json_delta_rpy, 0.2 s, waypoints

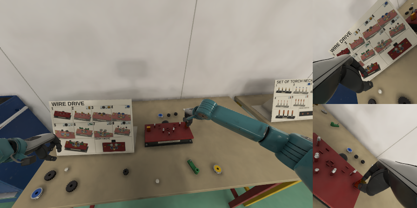R 563 -241 106, 0 0 -100, 100 -2 0, 1, tips 15 35 124, 16 57 125, 7 44 63. L 409 372 163, 0 -1 -100, -100 0 0, 9, tips 15 -29 125, 16 -64 126, 6 -43 74. Base. Camera 131 -9 600, 79 -9 -61, -11 -99 0

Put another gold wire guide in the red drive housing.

{"right": {"position": {"x": -0.7, "y": -1.1, "z": -0.9}, "rotation": {"roll": 2.5, "pitch": -5.3, "yaw": -1.1}, "grip": 0.00, "thumb": {"thumb_x": 0.8, "thumb_y": 10.8, "thumb_z": -3.4}, "index": {"index_x": 1.8, "index_y": -11.2, "index_z": -4.1}, "middle": {"middle_x": -0.1, "middle_y": 0.0, "middle_z": -0.2}}, "left": {"position": {"x": -0.3, "y": 0.0, "z": 0.1}, "thumb": {"thumb_x": 0.1, "thumb_y": 0.6, "thumb_z": 0.0}, "index": {"index_x": -0.5, "index_y": 0.7, "index_z": 0.0}, "middle": {"middle_x": -0.4, "middle_y": -0.2, "middle_z": -0.3}}, "base": {"forward": -0.1, "left": 0.1, "turn_left": 0.0}}
